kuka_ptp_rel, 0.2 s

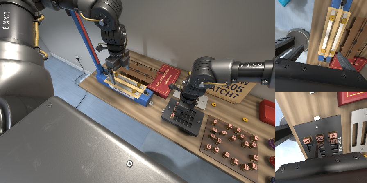R joints 101 -3 -120 96 -59 8 -81, 472 -7 76, 0 0 -100, 100 -1 0, 19. L joints 123 48 -123 126 -72 14 73, 431 331 209, 0 0 -100, 100 -2 0, 110. Torso joints 761. Base. Camera 114 39 621, 52 31 -80, 51 -86 0

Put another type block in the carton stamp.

R: PTP_REL {A1 -0.52, A2 -0.17, A3 -0.32, A4 -0.65, A5 0.19, A6 -0.12, A7 -0.42}
R: GRIP(0.0)
L: PTP_REL {A1 -0.14, A2 -0.06, A3 -0.06, A4 -0.37, A5 0.03, A6 0.03, A7 -0.31}
